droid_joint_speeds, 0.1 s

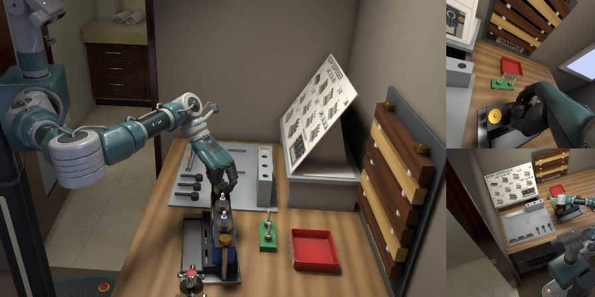R joints 107 65 -103 112 61 -92 93, 535 -314 154, 0 1 -100, 68 -73 -1, 31, tips 19 27 124, 25 74 125, 7 72 125, -10 42 56, -22 42 51. Torso joints 655. Base. Camera 357 -1204 750, 18 86 -47, 98 -19 2

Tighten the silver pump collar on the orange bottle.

[0.00, -0.01, 0.00, 0.00, 0.00, -0.02, 0.04, 0.66, -0.002, -0.012, -0.003, 0.002, 0.020, -0.001, -0.001, 0.010, 0.000, 0.000, 0.000, 0.000, 0.000, 0.000, 0.000, 0.000, -0.001, -0.001, -0.01]
